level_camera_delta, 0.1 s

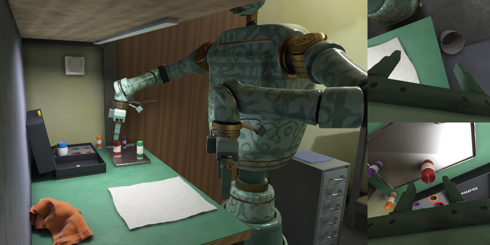R -286 304 1203, -16 99 -4, 22 0 -98, 56. L 103 276 652, -1 100 0, -5 0 -100, 110. Base. Camera 404, 1 19 98, 100 -3 0

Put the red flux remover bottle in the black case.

R500501499500501499500 B500500500
